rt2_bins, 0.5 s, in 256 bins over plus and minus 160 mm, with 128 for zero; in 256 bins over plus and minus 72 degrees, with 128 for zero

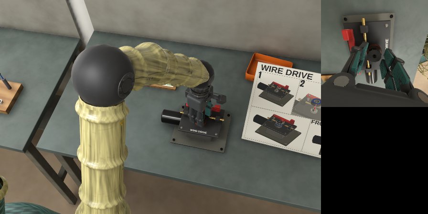R 503 -542 969, 0 0 -100, -75 66 0, 41. Base. Camera -187 -439 2084, 56 2 -83, -10 -99 -10

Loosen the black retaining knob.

0 128 128 129 127 128 24 162 128 128 128
